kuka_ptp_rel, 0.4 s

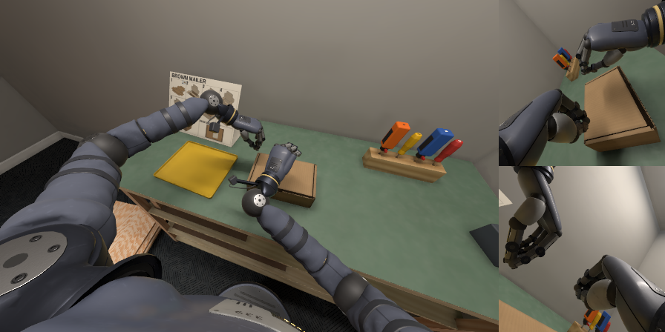R joints 28 -2 -64 100 -69 -83 58, 550 39 1080, 83 -30 -48, 50 2 86, 0, tips 14 45 123, 21 51 126, 4 49 124, -12 51 122, -27 53 109. L joints 68 49 -66 88 108 -58 -46, 580 161 1046, 6 -20 -98, -29 93 -21, 0, tips 14 -46 123, 22 -53 125, 4 -51 124, -13 -51 122, -27 -53 109. Torso joints 766. Base. Head 19 49. Camera 125 26 1475, 62 22 -75, 33 -94 0

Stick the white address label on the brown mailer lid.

R: PTP_REL {A1 -0.59, A2 1.77, A3 1.71, A4 3.34, A5 3.57, A6 0.89, A7 -2.60}
R: SET_thumb({thumb_x -0.5, thumb_y -1.9, thumb_z 0.9})
R: SET_index({index_x -0.5, index_y 1.5, index_z -0.2})
R: SET_middle({middle_x 0.2, middle_y 1.1, middle_z 0.1})
L: PTP_REL {A1 -0.07, A2 -0.02, A3 0.05, A4 -0.24, A5 0.08, A6 -0.09, A7 -0.26}
